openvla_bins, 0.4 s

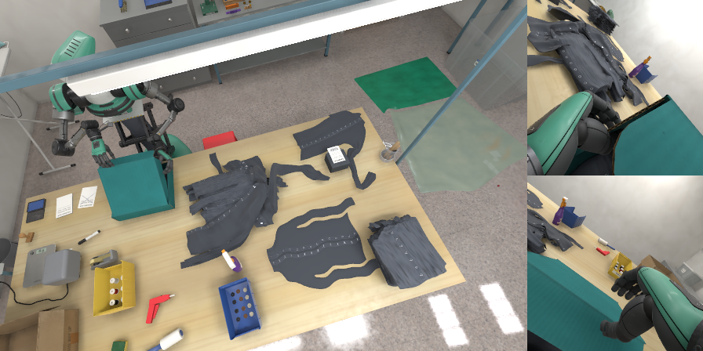R -866 -82 1406, 21 67 71, 25 67 -70, 52, tips 15 13 124, 21 80 125, 5 80 125, -12 81 122, -27 82 109. L -626 -25 1525, -17 97 -16, -98 -17 3, 1, tips 16 -41 122, 21 -56 124, 4 -58 124, -12 -60 121, -27 -61 109. Base. Camera 1450, -8 -44 -90

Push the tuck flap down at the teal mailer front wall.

149 138 158 148 108 124 137 128 128 128 128 128 128 128 128 128 128 128 128 128 128 128 128 128 128 128 128 128 0 128 128 128 128 128 128 128 127 129 128 128 128 128 129 128 128 128 128
